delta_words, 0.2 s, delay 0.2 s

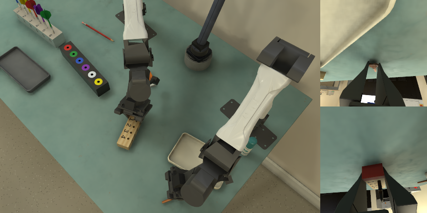R -77 847 428, -19 85 -50, 94 0 -35, 39. L 64 846 179, -56 82 -11, 9 -7 -99, 21. Camera 861, 0 87 49, 100 0 0

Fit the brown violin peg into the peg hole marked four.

R right 3 up 17 near 8 ccw 1 tipleft 1 close 5 L right 5 up 17 away 4 tipaway 1 ccw 1 tipright 2 close 10
